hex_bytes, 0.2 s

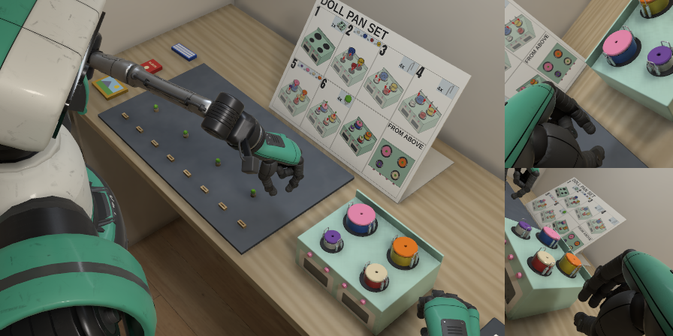R 273 892 536, 4 86 50, 7 -50 86, 12, tips 15 33 124, 21 60 125, 4 61 125, -12 61 122, -28 63 109. L 58 912 841, 1 100 0, -96 1 -28, 7, tips 15 -31 124, 15 -62 125, 6 -44 73, -10 -40 65, -21 -39 58. Base. Camera 1029, 0 71 70, 100 0 0

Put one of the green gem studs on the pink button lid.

800800800800800800DF980080080080080080080080080080080080080080080063E8C991A80281A7E6F2F8027F48047FD80E80380080080080080080C800800800800800800
